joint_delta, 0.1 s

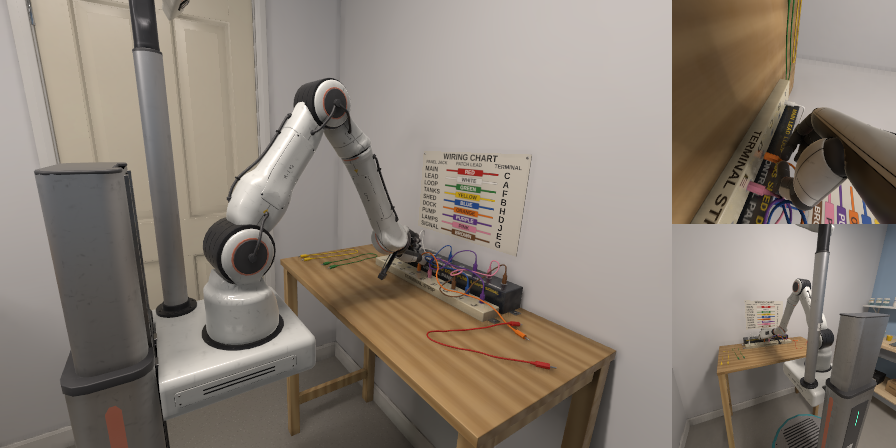R joints -7 29 122 -21 -48 -41, 730 149 71, 86 -15 -49, 18 98 1, 0, tips 24 55 155, 27 78 158, 9 62 105, -14 57 94, -30 56 85. Torso joints 556. Base. Camera -81 -642 472, 48 84 -24, 87 -50 1

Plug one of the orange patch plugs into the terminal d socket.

R500500500500500500501t503520488i504480487m500499495r500500496l501500496 B500500500
